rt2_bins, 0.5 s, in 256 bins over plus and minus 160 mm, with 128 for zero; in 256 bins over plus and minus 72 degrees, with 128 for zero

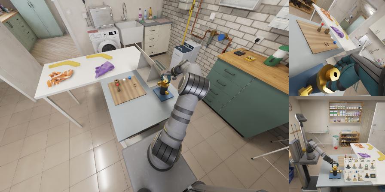R 483 -297 156, 0 0 -100, 95 32 0, 44, tips 13 12 105, 18 68 106, 4 68 106. Base. Head -26 50. Camera 8 125 695, 58 -28 -77, -44 -90 0

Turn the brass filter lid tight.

0 127 127 128 128 128 169 155 128 131 128 128 123 128 128 123 128 128 128 128 128 128
